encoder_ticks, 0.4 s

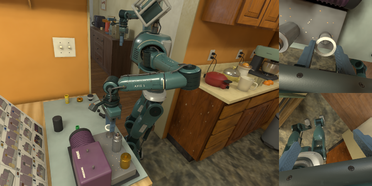R joints -1 123 35 136 -44 86 -125, 252 -244 346, 0 0 -100, 0 -100 0, 110. L joints 81 117 -94 120 88 -77 33, 222 517 121, 0 0 -100, 50 -87 0, 41. Torso joints 465. Base. Camera 157 1067 604, -8 -88 -47, -99 1 13
2042,3451,2445,3594,1547,3027,627,110,2965,3377,975,3413,3045,1175,2422,41,465,0,0,2048

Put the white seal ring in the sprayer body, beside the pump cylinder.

2042,3452,2445,3594,1547,3027,627,110,2960,3373,960,3408,3038,1192,2424,37,465,0,0,2048
